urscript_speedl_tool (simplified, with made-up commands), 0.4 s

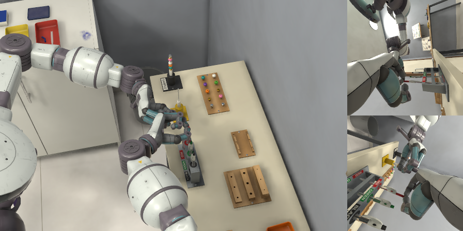R 11 1265 877, 93 28 23, -24 -2 97, 0, tips 24 47 133, 27 68 135, 9 55 84. L -48 1311 932, 89 15 -43, 31 49 81, 11, tips 24 -36 133, 26 -80 135, 9 -55 93. Base. Camera 2241, -3 81 59, 100 3 0

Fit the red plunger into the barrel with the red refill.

right: speedl(in_tool([0.000, 0.000, 0.000, 0.00, 0.00, 0.00]), a=5)
right: rq_move(255)
right: set_thumb([0.000, 0.000, 0.000])
right: set_index([0.000, 0.000, 0.000])
right: set_middle([0.000, 0.000, 0.000])
left: speedl(in_tool([0.043, -0.026, 0.071, -0.04, -0.08, 0.60]), a=5)
left: rq_move(231)
left: set_thumb([0.000, 0.000, 0.000])
left: set_index([0.000, 0.000, 0.000])
left: set_middle([0.000, 0.000, 0.000])
set_base([0.000, 0.000, 0.000])
